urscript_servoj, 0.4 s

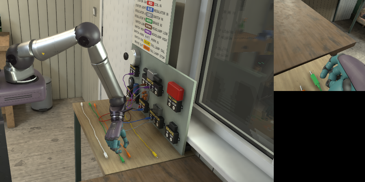R joints 47 67 20 95 91 -61 14, 399 -370 32, 24 -37 -90, -84 -54 0, 16, tips 17 25 106, 17 69 107, 6 44 74, -10 41 66, -22 39 60. Torso joints 754. Base. Camera -85 -1220 742, 49 78 -39, 86 -50 7
servoj([0.8148, 1.1696, 0.3575, 1.6658, 1.5917, -1.0673, 0.2361])
rq_move(211)
set_thumb([0.017, 0.025, 0.106])
set_index([0.017, 0.069, 0.107])
set_middle([0.006, 0.044, 0.074])
set_ring([-0.010, 0.041, 0.066])
set_little([-0.022, 0.039, 0.060])
set_torso([0.754])
set_base([0.000, 0.000, 0.0000])

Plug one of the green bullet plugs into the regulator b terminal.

servoj([0.8441, 1.2143, 0.2953, 1.6767, 1.4500, -0.9738, 0.2584])
rq_move(207)
set_thumb([0.017, 0.024, 0.106])
set_index([0.017, 0.070, 0.107])
set_little([-0.022, 0.039, 0.059])
